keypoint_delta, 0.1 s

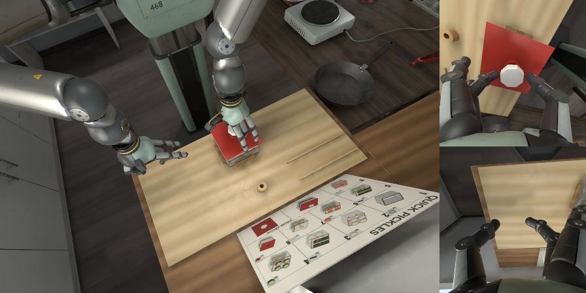R -266 598 236, 0 100 1, 89 0 46, 45, tips 0 -32 144, 23 100 132, 0 30 146, -23 103 129. L -18 610 361, 0 100 1, -65 -1 76, 46, tips 0 32 145, 23 -78 145, 0 -31 146, -23 -77 145. Base. Camera 761, -9 90 44, 99 10 0

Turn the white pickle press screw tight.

R500500500496500498504500502t500500500i500503497m500500500r500499500 L500500500496500502504500497t500501500i500490494m500498500r500489494 B500500500
